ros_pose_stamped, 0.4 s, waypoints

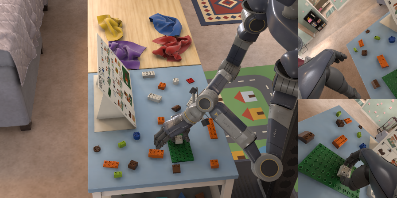R 425 45 790, 1 0 -100, 100 2 1, 26, tips 15 27 124, 23 67 125, 6 68 125, -10 42 56, -22 41 51. L 482 217 965, 0 -1 -100, -100 0 0, 96, tips 15 12 123, 21 -106 124, 4 -106 125, -13 -107 122, -28 -104 102. Base. Camera 671 1282 2138, -7 -74 -66, -99 10 -1
right_pose: {position: {x: 0.4253, y: 0.0450, z: 0.7897}, orientation: {x: 0.699, y: 0.715, z: 0.004, w: 0.003}}
right_gripper: {position: 0.0257}
right_thumb: {thumb_x: 0.0149, thumb_y: 0.0267, thumb_z: 0.1242}
right_index: {index_x: 0.0231, index_y: 0.0674, index_z: 0.1253}
right_middle: {middle_x: 0.0059, middle_y: 0.0676, middle_z: 0.1251}
right_ring: {ring_x: -0.0100, ring_y: 0.0424, ring_z: 0.0560}
right_little: {little_x: -0.0218, little_y: 0.0414, little_z: 0.0508}
left_pose: {position: {x: 0.4824, y: 0.2166, z: 0.9648}, orientation: {x: 0.707, y: -0.707, z: 0.003, w: 0.001}}
left_gripper: {position: 0.0960}
left_thumb: {thumb_x: 0.0150, thumb_y: 0.0120, thumb_z: 0.1231}
left_index: {index_x: 0.0211, index_y: -0.1057, index_z: 0.1242}
left_middle: {middle_x: 0.0040, middle_y: -0.1062, middle_z: 0.1253}
left_ring: {ring_x: -0.0125, ring_y: -0.1069, ring_z: 0.1215}
left_little: {little_x: -0.0281, little_y: -0.1044, little_z: 0.1022}
base: {forward: 0.0000, left: 0.0000, turn_left: 0.000}

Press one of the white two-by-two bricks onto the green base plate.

right_pose: {position: {x: 0.4252, y: 0.0446, z: 0.7828}, orientation: {x: 0.698, y: 0.716, z: 0.002, w: 0.002}}
right_gripper: {position: 0.0108}
right_thumb: {thumb_x: 0.0174, thumb_y: 0.0541, thumb_z: 0.1151}
right_index: {index_x: 0.0216, index_y: 0.0530, index_z: 0.1212}
right_middle: {middle_x: 0.0054, middle_y: 0.0542, middle_z: 0.1202}
right_ring: {ring_x: -0.0105, ring_y: 0.0419, ring_z: 0.0566}
right_little: {little_x: -0.0214, little_y: 0.0415, little_z: 0.0508}
left_pose: {position: {x: 0.4829, y: 0.2166, z: 0.9644}, orientation: {x: 0.707, y: -0.707, z: 0.003, w: 0.001}}
